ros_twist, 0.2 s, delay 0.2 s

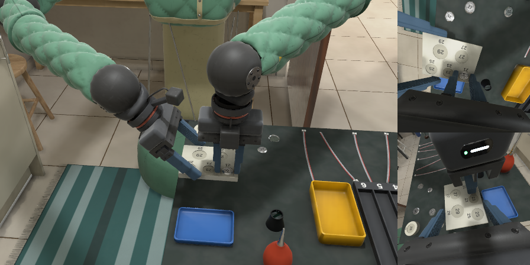R 947 124 90, 1 70 -71, 100 -1 0, 88. L 974 187 95, 0 0 -100, 0 100 0, 26. Camera 1536 180 600, -79 -7 -61, -9 100 0

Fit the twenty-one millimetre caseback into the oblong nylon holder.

right_twist: {linear: {x: -0.002, y: 0.001, z: -0.052}, angular: {x: 0.00, y: 0.00, z: 0.00}}
right_gripper: {position: 0.060}
left_twist: {linear: {x: -0.099, y: 0.050, z: 0.041}, angular: {x: 0.00, y: 0.00, z: 0.00}}
left_gripper: {position: 0.033}
